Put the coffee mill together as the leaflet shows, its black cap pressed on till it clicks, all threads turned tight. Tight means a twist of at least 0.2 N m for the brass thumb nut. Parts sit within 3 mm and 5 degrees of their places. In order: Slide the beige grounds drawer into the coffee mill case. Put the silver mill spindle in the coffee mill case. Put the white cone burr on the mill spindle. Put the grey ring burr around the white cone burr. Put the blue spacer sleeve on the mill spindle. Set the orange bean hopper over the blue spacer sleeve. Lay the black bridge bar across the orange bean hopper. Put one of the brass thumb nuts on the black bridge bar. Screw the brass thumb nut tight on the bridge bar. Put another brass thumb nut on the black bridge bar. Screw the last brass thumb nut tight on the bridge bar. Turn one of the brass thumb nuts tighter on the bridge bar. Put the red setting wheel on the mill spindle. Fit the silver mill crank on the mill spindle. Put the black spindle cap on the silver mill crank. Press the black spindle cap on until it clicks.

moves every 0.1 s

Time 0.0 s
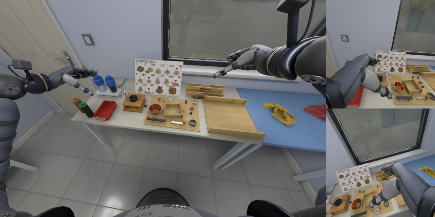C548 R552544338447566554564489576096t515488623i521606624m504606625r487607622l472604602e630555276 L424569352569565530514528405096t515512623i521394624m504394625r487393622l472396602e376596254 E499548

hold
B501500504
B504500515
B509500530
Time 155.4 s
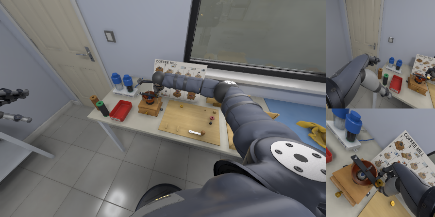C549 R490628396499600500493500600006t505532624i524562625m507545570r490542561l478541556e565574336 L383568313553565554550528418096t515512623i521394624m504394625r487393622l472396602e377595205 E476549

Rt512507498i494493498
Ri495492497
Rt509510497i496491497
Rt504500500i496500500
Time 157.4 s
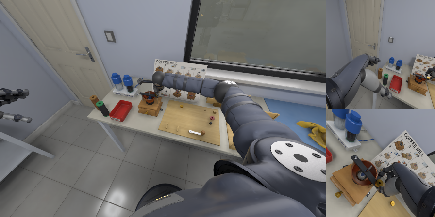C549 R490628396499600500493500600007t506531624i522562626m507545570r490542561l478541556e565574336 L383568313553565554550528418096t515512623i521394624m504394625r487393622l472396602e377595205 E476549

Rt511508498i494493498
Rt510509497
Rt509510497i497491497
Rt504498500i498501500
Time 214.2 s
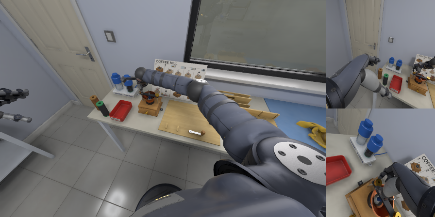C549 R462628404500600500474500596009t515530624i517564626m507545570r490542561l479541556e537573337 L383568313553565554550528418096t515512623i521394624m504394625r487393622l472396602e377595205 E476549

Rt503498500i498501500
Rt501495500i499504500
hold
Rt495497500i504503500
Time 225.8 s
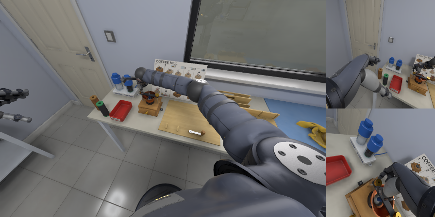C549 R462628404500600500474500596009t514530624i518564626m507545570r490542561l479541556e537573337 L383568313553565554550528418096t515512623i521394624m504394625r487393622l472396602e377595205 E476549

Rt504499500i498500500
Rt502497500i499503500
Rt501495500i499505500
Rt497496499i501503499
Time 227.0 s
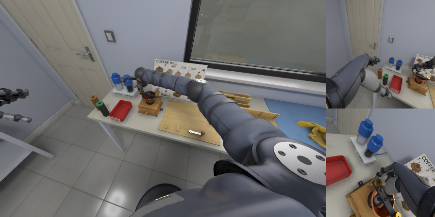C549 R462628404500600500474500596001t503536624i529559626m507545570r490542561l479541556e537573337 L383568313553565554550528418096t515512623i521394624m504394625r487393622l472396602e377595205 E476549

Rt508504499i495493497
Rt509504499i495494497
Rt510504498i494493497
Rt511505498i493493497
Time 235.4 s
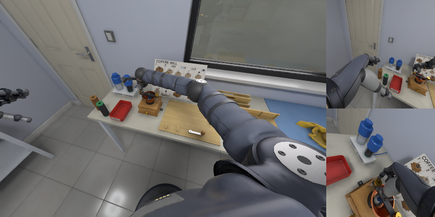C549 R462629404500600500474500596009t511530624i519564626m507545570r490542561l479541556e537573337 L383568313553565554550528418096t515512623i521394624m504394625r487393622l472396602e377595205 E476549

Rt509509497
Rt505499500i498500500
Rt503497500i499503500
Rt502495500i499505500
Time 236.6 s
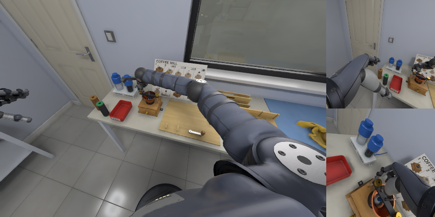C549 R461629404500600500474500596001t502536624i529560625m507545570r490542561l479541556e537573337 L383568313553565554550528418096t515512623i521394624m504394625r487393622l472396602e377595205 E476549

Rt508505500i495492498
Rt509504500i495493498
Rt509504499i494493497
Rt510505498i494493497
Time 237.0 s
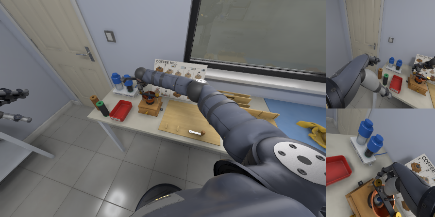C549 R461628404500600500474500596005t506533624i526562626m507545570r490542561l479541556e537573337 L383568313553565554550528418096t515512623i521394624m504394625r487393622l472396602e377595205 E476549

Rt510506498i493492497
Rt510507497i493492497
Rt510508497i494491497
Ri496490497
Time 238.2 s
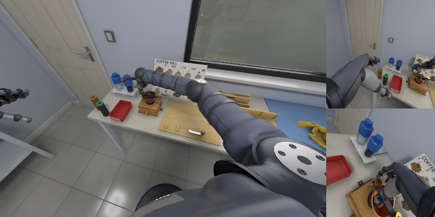C549 R462629404500600500474500596013t506527624i526566626m507545570r490542561l479541556e537573337 L383568313553565554550528418096t515512623i521394624m504394625r487393622l472396602e377595205 E476549

Rt496509499i504492499
Rt504510499i497490498
Rt508510499i494490497
Rt508506500i494492498
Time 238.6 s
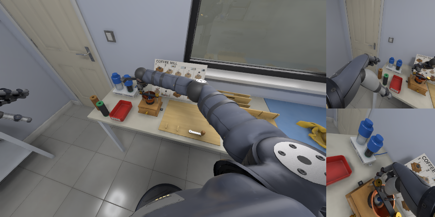C549 R462629404500600500474500596001t503536624i529559625m507545570r490542561l479541556e537573337 L383568313553565554550528418096t515512623i521394624m504394625r487393622l472396602e377595205 E476549

Rt508504500
Rt508504499i494493497
Rt509504498i494493497
Rt510505498i493493497
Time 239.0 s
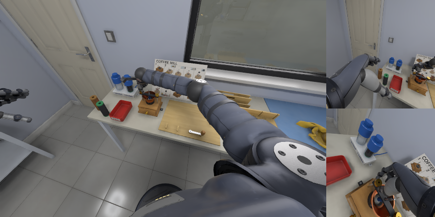C549 R462629404500600500474500596005t506533624i525562626m507545570r490542561l479541556e537573337 L383568313553565554550528418096t515512623i521394624m504394625r487393622l472396602e377595205 E476549

Rt511506498i493493497
Rt511507498i494492497
Rt510509497i495491497
Rt508510497
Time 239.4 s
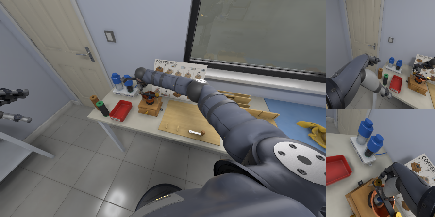C549 R462629404500600500474500596010t513530624i518564626m507545570r490542561l479541556e537573337 L383568313553565554550528418096t515512623i521394624m504394625r487393622l472396602e377595205 E476549

Rt504499500i497501500
Rt503497500i499504500
Rt502496500i499505500
Rt497497499i503503499
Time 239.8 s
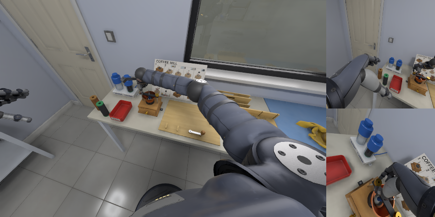C549 R462629404500600500474500596015t518526624i515568626m507545570r490542561l479541556e537573337 L383568313553565554550528418096t515512623i521394624m504394625r487393622l472396602e377595205 E476549

Rt489500500i509500500
Rt484504500i514495500
Rt485507500i514493500
Rt492508499i507492499
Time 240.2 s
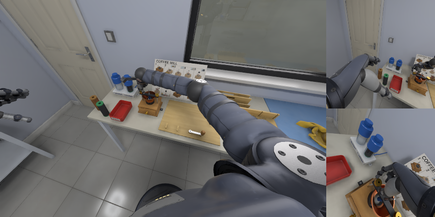C549 R462629404500600500474500596009t501530624i530563626m507545570r490542561l479541556e537573337 L383568313553565554550528418096t515512623i521394624m504394625r487393622l472396602e377595205 E476549

Rt501510499i499491499
Rt507511499i494490498
Rt509507500i494491498
Rt508505500
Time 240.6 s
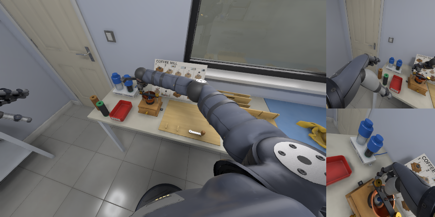C549 R462628404500600500474500596002t503536624i528560626m507545570r490542561l479541556e537573337 L383568313553565554550528418096t515512623i521394624m504394625r487393622l472396602e377595205 E476549

Rt509505499i496493497
Rt509505498i494493497
Rt510505498i493493497
Rt511505498i492493497
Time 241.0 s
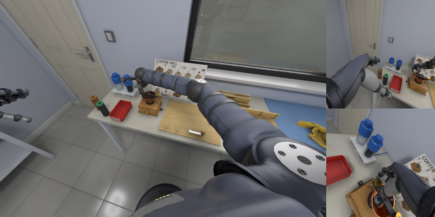C549 R462629404500600500474500596006t506533624i524563626m507545570r490542561l479541556e537573337 L383568313553565554550528418096t515512623i521394624m504394625r487393622l472396602e377595205 E476549

Rt511506498i493492497
Rt511508498i494491497
R500500499t510509497
Rt505499500i497500500
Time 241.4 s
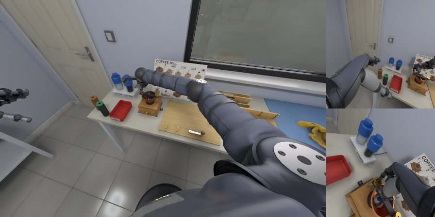C549 R462629404500600500474500596009t515530624i515564626m507545570r490542561l479541556e537573337 L383568313553565554550528418096t515512623i521394624m504394625r487393622l472396602e376595205 E476549

Rt503497500i499503500
Rt502495500i499505500
Rt500496500i501504500
Rt493498500i507501500
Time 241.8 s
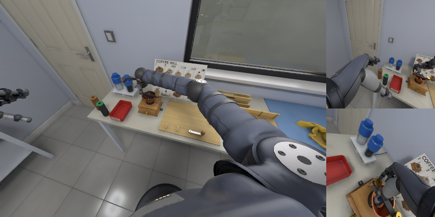C549 R462629404500600500474500596016t517526624i515569626m507545570r490542561l479541556e537573337 L383568313553565554550528418096t515512623i521394624m504394625r487393622l472396602e377595205 E476549

Rt486502500i513497500
Rt484507500i515493500
Rt489508499i510492499
Rt498509499i503492499
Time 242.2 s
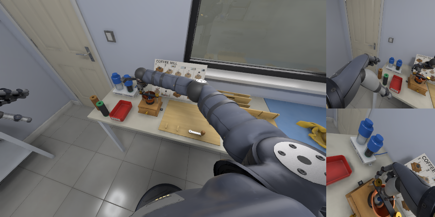C549 R462629404500600500474500596007t500532624i531562625m507545570r490542561l479541556e537573337 L383568313553565554550528418096t515512623i521394624m504394625r487393622l472396602e377595205 E476549

Rt505510499i496490498
Rt508510499i493489497
Rt508505500i494492498
hold
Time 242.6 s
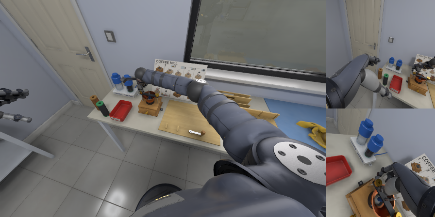C549 R461629404500600500474500596002t503535624i528560626m507545570r490542561l479541556e537573337 L383568313553565554550528418096t515512623i521394624m504394625r487393622l472396602e377595205 E476549

Rt509504499i495493497
Rt509505498i494493497
Rt510505498i493492497
Rt510506498i492492497
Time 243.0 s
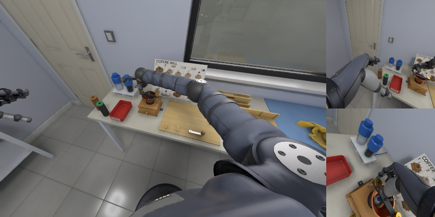C549 R462629404500600500474500596007t509532624i523563626m507545570r490542561l479541556e537573337 L383568313553565554550528418096t515512623i521394624m504394625r487393622l472396602e377595205 E476549

Rt510507497i493491497
Rt509509497i495490497
Rt507510497i498490497
Rt502498500i498501500
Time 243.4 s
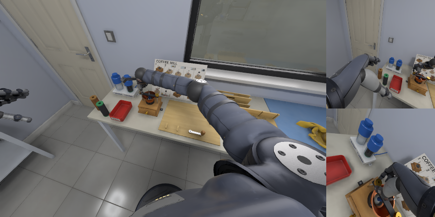C549 R462629404500600500474500596010t516530624i516564626m507545570r490542561l479541556e537573337 L383568313553565554550528418096t515512623i521394624m504394625r487393622l472396602e377595205 E476549

Rt502495500i499504500
Rt500495500i499504500
Rt495497500i504503500
R500500500t488501500i511499500
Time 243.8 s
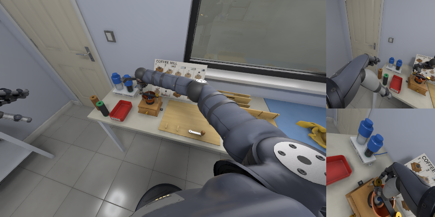C549 R462629404500600500474500596016t515525624i517568626m507545570r490542561l479541556e537573337 L383568313553565554550528418096t515512623i521394624m504394625r487393622l472396602e377595205 E476549

Rt484505500i515495500
Rt486507500i513493500
Rt494508500i505492499
Rt503510499i498491498
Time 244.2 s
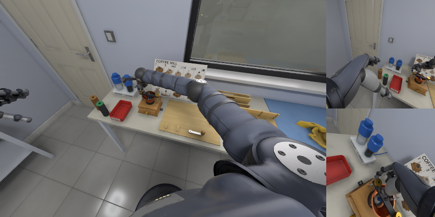C549 R462629404500600500474500596005t500533624i531561625m507545570r490542561l479541556e537573337 L383568313553565554550528418096t515512623i521394624m504394625r487393622l472396602e377595205 E476549

Rt508511498i494489497
Rt509507499i494492498
hold
Rt508504500i495493498
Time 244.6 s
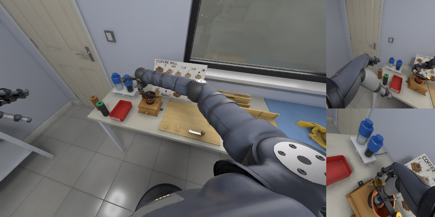C549 R462629404500600500474500596002t504535624i528560626m507545570r490542561l479541556e537573337 L383568313553565554550528418096t515512623i521394624m504394625r487393622l472396602e377595205 E476549

Rt509504499i495493497
Rt510505498i493493497
Rt511505498i493493497
Rt511507497i493492497
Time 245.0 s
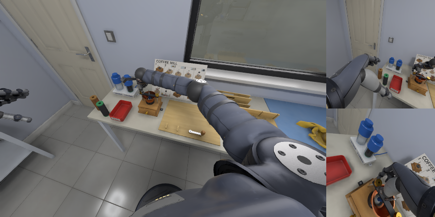C549 R462629404500600500474500596008t510531624i521563626m507545570r490542561l479541556e537573337 L383568313553565554550528418096t515512623i521394624m504394625r487393622l472396602e377595205 E476549

Rt510508497i494491497
Rt508510497
Rt504500500i497500500
Rt503497500i499503500
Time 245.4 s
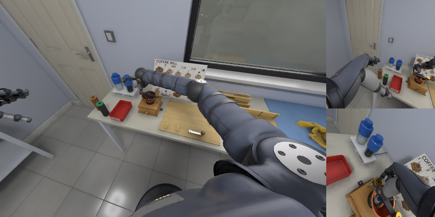C549 R462629404500600500474500596011t516529624i515564626m507545570r490542561l479541556e537573337 L383568313553565554550528418096t515512623i521394624m504394625r487393622l472396602e377595205 E476549

Rt502496500i499505500
Rt498497499i502504499
Rt491499500i508501500
Rt485503500i514496500
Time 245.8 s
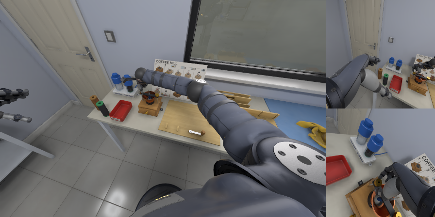C549 R462629404500600500474500596016t512525624i520569626m507545570r490542561l479541556e537573337 L383568313553565554550528418096t515512623i521394624m504394625r487393622l472396602e377595205 E476549

Rt484507500i514493500
Rt491508500i509492500
Rt500510500i501491499
Rt506511499i495490498
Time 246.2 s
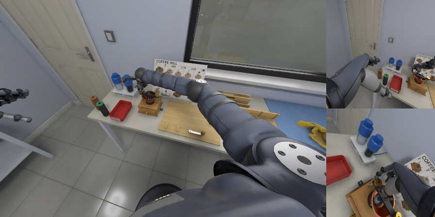C549 R462629404500600500474500596003t501535624i531560626m507545570r490542561l479541556e537573337 L383568313553565554550528418096t515512623i521394624m504394625r487393622l472396602e377595205 E476549

Rt508510499i493489497
Rt508505499i494492497
Rt509505499i495493497
Rt510504499i495493497
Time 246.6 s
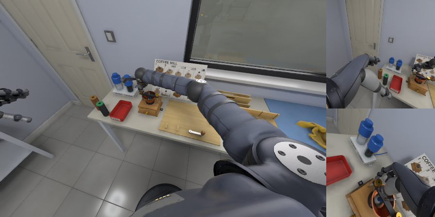C549 R462629404500600500474500596003t504535624i527561626m507545570r490542561l479541556e537573337 L383568313553565554550528418096t515512623i521394624m504394625r487393622l472396602e377595205 E476549

Rt510505498i494493497
Rt511506498i493493497
Rt511507498i493492497
Rt511508497i494491497
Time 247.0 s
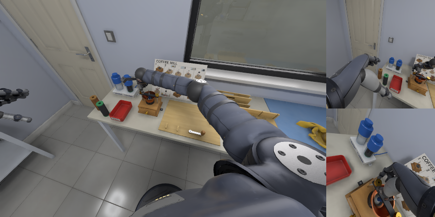C549 R462629404500600500474500596009t511531624i520564626m507545570r490542561l479541556e537573337 L383568313553565554550528418096t515512623i521394624m504394625r487393622l472396602e377595205 E476549

Rt510509497i496490497
hold
Rt504498500i498502500
Rt502495500i498505500
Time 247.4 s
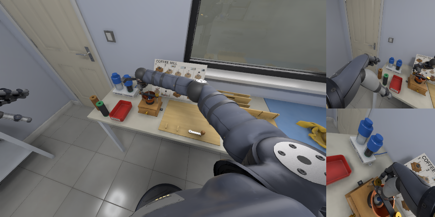C549 R462629404500600500474500596010t516530624i516564626m507545570r490542561l479541556e537573337 L383568313553565554550528418096t515512623i521394624m504394625r487393622l472396602e376595205 E476549

Rt500495500i499505500
Rt494497500i505502500
Rt487501500i512498500
Rt484506500i515494500
